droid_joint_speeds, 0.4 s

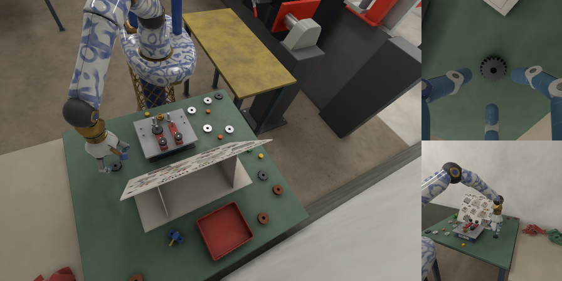R joints 26 48 -11 79 10 54 47, 528 -304 63, 0 -1 -100, 7 -100 1, 52, tips 0 -34 147, 29 17 147, -30 17 146. Torso joints 576. Base. Camera 914 -191 725, -42 31 -85, 42 90 12

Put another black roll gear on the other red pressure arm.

[0.02, 0.15, 0.02, -0.01, 0.03, -0.14, -0.02, 0.63, 0.000, 0.000, 0.000, 0.000, 0.000, 0.000, 0.000, 0.000, 0.000, 0.000, 0.000, 0.000, 0.000]
